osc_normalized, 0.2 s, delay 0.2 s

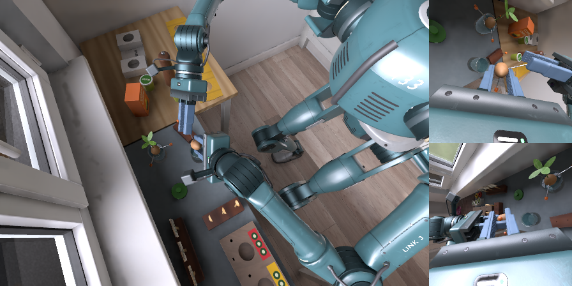R 511 -84 199, 38 71 -59, 32 -70 -64, 21. L 490 -49 152, 24 -72 -65, -30 -69 66, 27. Base. Camera 520 186 717, -11 -37 -92, -94 35 -2

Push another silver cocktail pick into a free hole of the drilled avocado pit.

[0.002, -0.031, 0.039, -0.113, 0.227, 0.211, 0.62, 0.000, 0.000, 0.000, 0.000, 0.000, 0.000, 0.99, 0.000, 0.000, 0.000]
